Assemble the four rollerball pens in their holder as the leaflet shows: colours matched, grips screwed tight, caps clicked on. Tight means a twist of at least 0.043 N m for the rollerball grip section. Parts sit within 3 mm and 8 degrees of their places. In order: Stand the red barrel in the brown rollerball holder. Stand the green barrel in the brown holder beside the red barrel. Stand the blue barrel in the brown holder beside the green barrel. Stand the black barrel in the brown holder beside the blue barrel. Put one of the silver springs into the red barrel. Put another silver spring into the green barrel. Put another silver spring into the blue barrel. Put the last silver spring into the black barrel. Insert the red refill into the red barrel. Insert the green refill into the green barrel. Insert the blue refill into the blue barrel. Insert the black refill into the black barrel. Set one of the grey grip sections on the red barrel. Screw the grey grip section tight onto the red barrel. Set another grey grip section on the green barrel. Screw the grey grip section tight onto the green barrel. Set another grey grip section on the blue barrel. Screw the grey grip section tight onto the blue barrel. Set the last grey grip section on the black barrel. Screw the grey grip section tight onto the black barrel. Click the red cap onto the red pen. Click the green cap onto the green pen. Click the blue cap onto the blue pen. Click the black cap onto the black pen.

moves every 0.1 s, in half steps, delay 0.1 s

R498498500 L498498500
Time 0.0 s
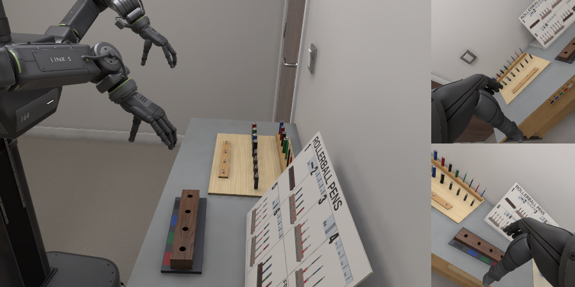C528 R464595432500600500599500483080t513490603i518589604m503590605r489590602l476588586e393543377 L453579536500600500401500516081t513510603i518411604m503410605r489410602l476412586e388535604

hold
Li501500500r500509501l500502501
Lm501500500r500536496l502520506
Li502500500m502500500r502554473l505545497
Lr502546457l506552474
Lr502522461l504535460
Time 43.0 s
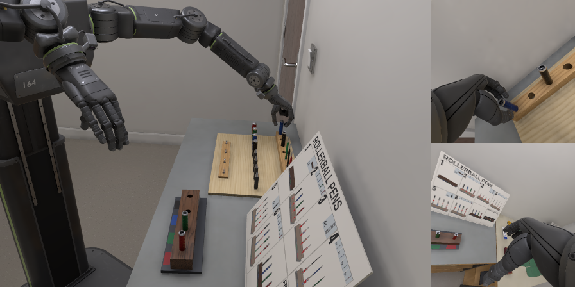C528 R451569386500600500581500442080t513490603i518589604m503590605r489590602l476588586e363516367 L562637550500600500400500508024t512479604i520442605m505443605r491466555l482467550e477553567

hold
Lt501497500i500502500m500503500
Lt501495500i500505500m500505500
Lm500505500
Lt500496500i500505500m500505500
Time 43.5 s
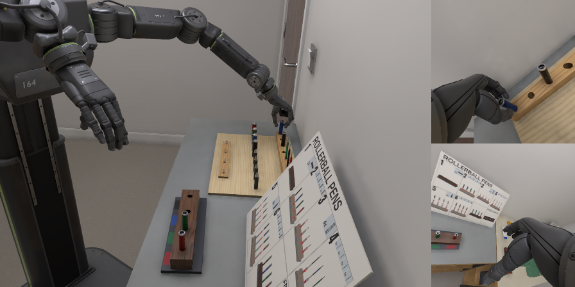C528 R451569386500600500581500442080t513490603i518589604m503590605r489590602l476588586e363516367 L562637550500600500400500508016t513475604i520446605m505447605r491466555l482467550e477553566

Lt500496500i500505500m500505500
Lt500496500i500505500m500505500
Lt500496500i500505500m500506500
Lt499500500i500505500m500501499
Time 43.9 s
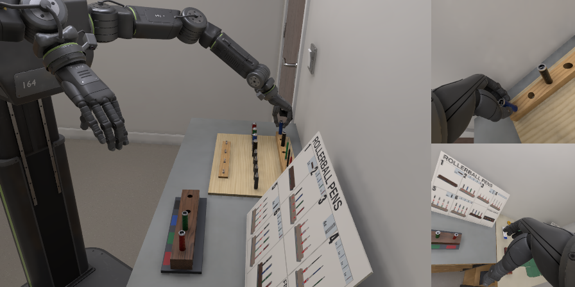C528 R451569386500600500581500442080t513490603i518589604m503590605r489590602l476588586e363516367 L562637550500600500400500508009t513472605i520451606m505451606r491466555l482467550e477553566

Lt500497499i500501500m500502499
Lt500492498i499502499m500503498r500500499l500500499
Lt501488496i499502498m500505498r500500497l501500498
Lt501491497
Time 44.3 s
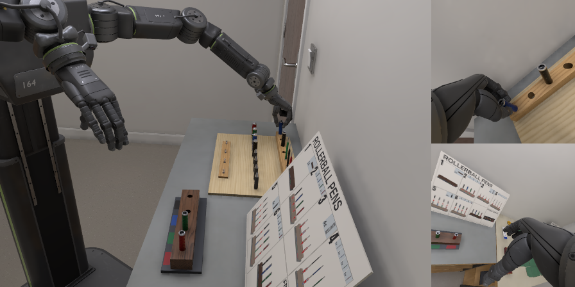C528 R451569386500600500581500442080t513490603i518589604m503590605r489590602l476588586e363516367 L562637550500600500400500508007t513471605i520452605m505451606r491466554l482467549e477553566

L496498498i499504499l501500498
Lm500506498r500500498l501500498
Lr500500498
hold
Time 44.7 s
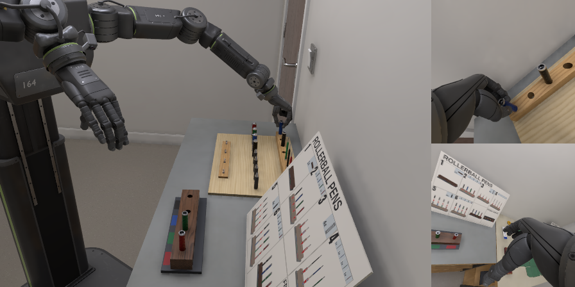C528 R451569386500600500581500442080t513490603i518589604m503590605r489590602l476588586e363516367 L562637550500600500400500508007t513471604i520452606m505451606r491466552l483467547e477553566

Lr500500498l500500498
hold
L496496500
L496484500
L496470498
L494452496500502500500t500492498r500499499l500499499
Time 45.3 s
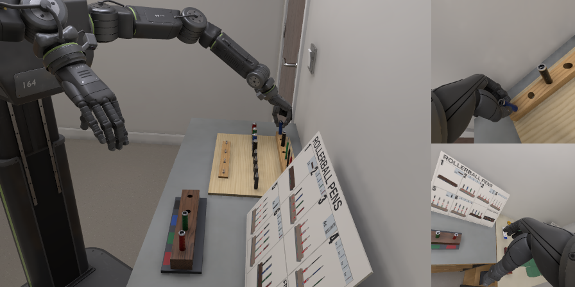C528 R451569386500600500581500442080t513490603i518589604m503590605r489590602l476588586e363516367 L562636550500600500400500508007t513471604i520452606m506452606r492467550l482467545e476553567

L489442489500504500500
L476442467500506500500
L461450442500510502500
L446460421500512502500t501490497r500499499l500499500
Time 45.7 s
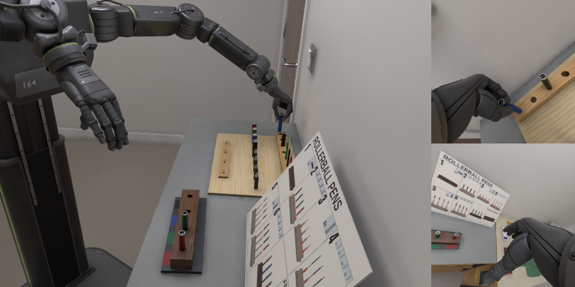C528 R451569386500600500581500442080t513490603i518589604m503590605r489590602l476588586e363516367 L560627547500600500401500510007t513472605i520452605m506452606r492466549l482466544e473549573

L437466407500514500500t501489497i499504498m499506497l500499499
L431470401500516500500t501488496
L431470399500516500500r500499499
L431474399500516502500
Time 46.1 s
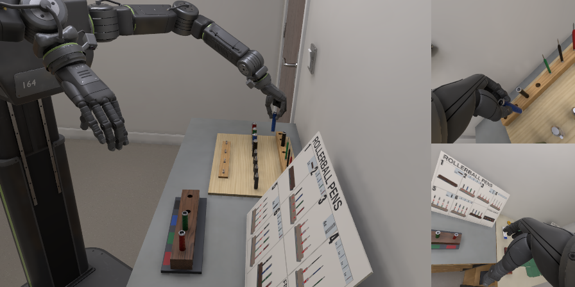C528 R451569386500600500581500442080t513490603i518589604m503590605r489590602l476588586e363516367 L550621531500600501402500519006t513471604i520452605m505452606r492465548l482465543e469548576

L430478395498516502500i499505498
L428486396498516502500e515492485
L428494396498516500500e523492479
L428498396500516500500e529492470
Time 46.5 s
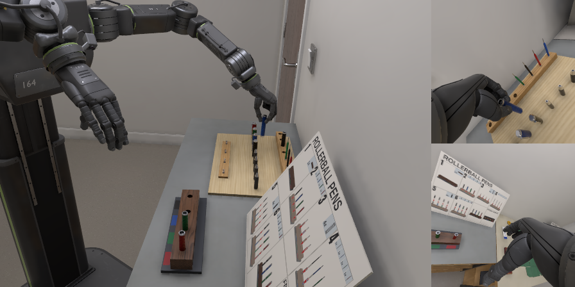C528 R451568386500600500581500442080t513490603i518589604m503590605r489590602l476588586e363515367 L538618513500600500404500528006t513470604i520452605m505452606r492464548l482465543e471547575

L428502396500516502500t500490497
L429502398500516502500
L429504398498516502500
L431504397498516500500
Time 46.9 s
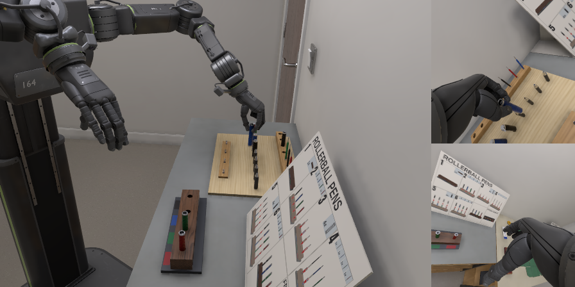C528 R451569386500600500581500442080t513490603i518589604m503590605r489590602l476588586e363516367 L526618495500600501407500537006t513471604i520452605m505452606r492464548l482465543e477547568

L431504397500516500500e541500438
L431502397500516500500e542496428
L429502398500516500500e540500422
L431502397498514500500e538502416
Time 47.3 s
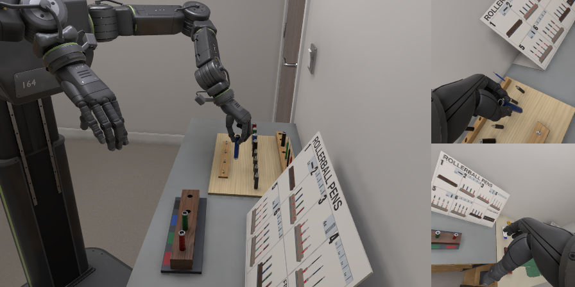C528 R451569386500600500581500442080t513490603i518589604m503590605r489590602l476588586e363516367 L514619477500600501411500545006t513471604i520452605m505452606r492464548l482465543e484547556

L429504398498514500500e535502408
L431504399500516500500e531504404
L431504399500516500500
L431502399500516500500
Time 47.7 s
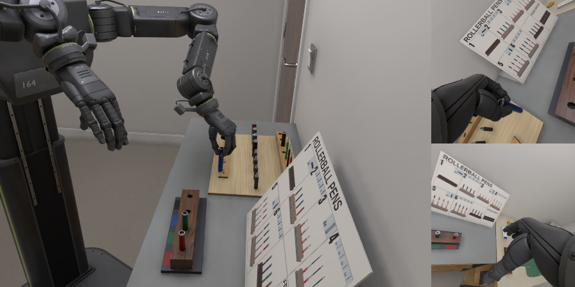C528 R451569386500600500581500442080t513490603i518589604m503590605r489590602l476588586e363516367 L501620459500600501415500553006t513471604i520452605m505452606r492464548l482465543e489548539

L431502399498516502500
L433502403498516502500e507512398
L437504409498514500500e501508400
L448512425500512500500
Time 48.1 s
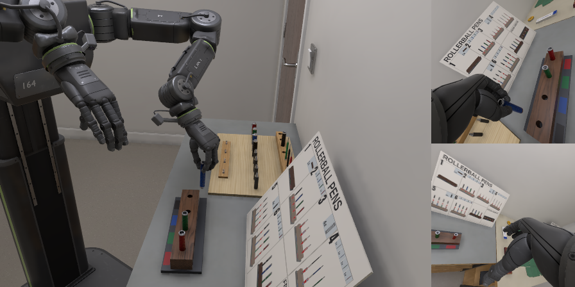C528 R451569386500600500581500442080t513490603i518589604m503590605r489590602l476588586e363516367 L490621441499600500421499561006t513471604i520452605m505452606r492464548l482465543e491550522

L459520444500510500500
L474524467
L487522487498504500500
L496514498t499493498i500503500m500505498
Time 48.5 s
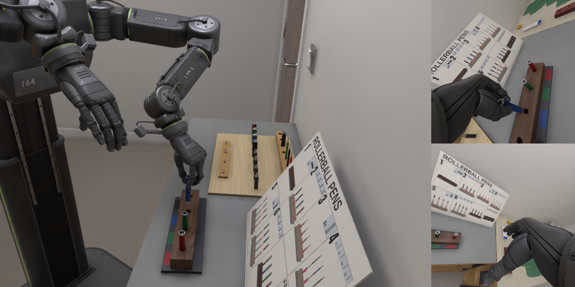C528 R451569386500600500581500442080t513490603i518589604m503590605r489590602l476588586e363515367 L483625431500600501424499565006t513471604i520452605m505452606r492464548l482465543e490553513

hold
L498502502
Li499503499l500500501
hold
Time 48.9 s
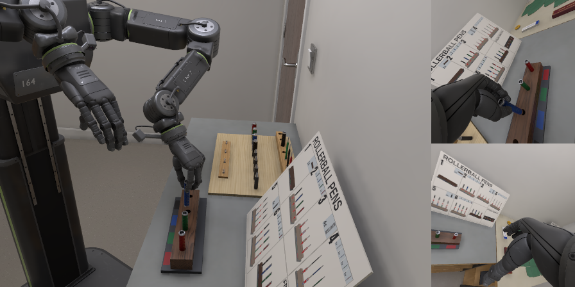C528 R451569386500600500581500442080t513490603i518589604m503590605r489590602l476588586e363515367 L483626431499600500425499566006t512471604i521453606m505452606r492464548l482465543e490554513

hold
hold
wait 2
L500500504
L502500506
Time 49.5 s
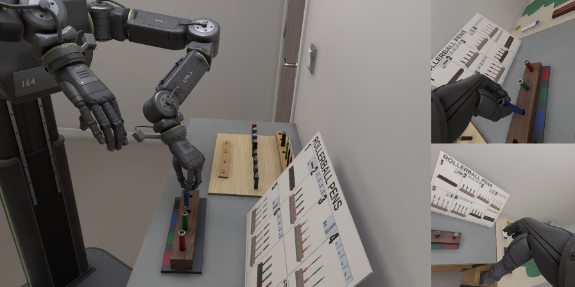C528 R451569386500600500581500442080t513490603i518589604m503590605r489590602l476588586e363515367 L483626431499600500425499566006t512471605i520453606m505452606r492464548l481465544e490554513

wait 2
L498498502
hold
L498500500
L500508500500500498500
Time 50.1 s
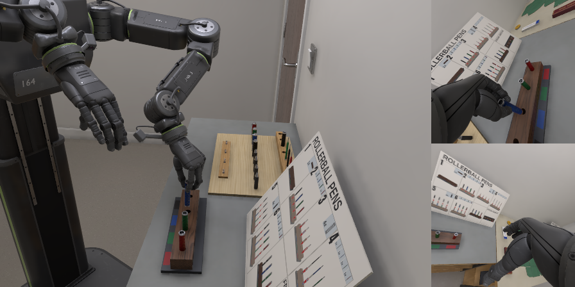C528 R451569386500600500581500442080t513490603i518589604m503590605r489590602l476588586e363515367 L483626431499600500425499566006t512471605i520453606m505452606r492464548l481465544e490554514

L502516498
L502522500
L500526500498500498500
L498532502
